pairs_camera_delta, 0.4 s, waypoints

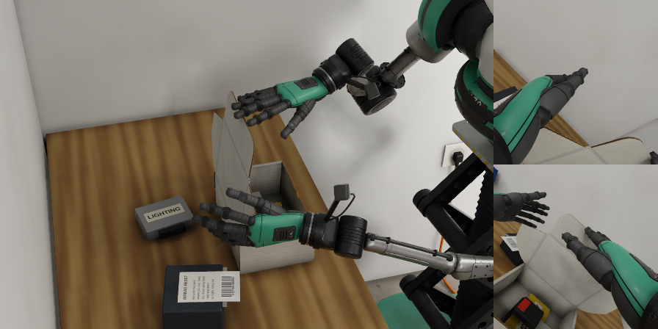R 62 -54 1534, -42 84 35, -77 -12 -63, 50, tips 69 88 87, 34 147 93, 6 159 95, -23 150 90, -49 124 82. L -23 53 1391, -66 -54 52, 75 -39 54, 24, tips 67 -89 86, 31 -123 115, 6 -133 120, -19 -112 121, -42 -97 103. Base. Camera 1133, -1 -79 -61

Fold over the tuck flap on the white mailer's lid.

R: position x=+17 y=+30 z=+27 rotation rx=-3.2 ry=-3.3 rz=+4.2 grip=-3 thumb thumb_x=-1 thumb_y=+0 thumb_z=+0 index index_x=+0 index_y=+0 index_z=+1 middle middle_x=+0 middle_y=-3 middle_z=+5 ring ring_x=+1 ring_y=-5 ring_z=+7 little little_x=+0 little_y=+0 little_z=+0 | L: position x=+0 y=+0 z=+1 rotation rx=+0.0 ry=+0.0 rz=+0.0 grip=+1 thumb thumb_x=+1 thumb_y=+1 thumb_z=+1 index index_x=+0 index_y=+0 index_z=-1 middle middle_x=+0 middle_y=+3 middle_z=+2 ring ring_x=-1 ring_y=-10 ring_z=-5 little little_x=-2 little_y=-6 little_z=-3 | base forward=+0 left=+0 turn_left=+0.0
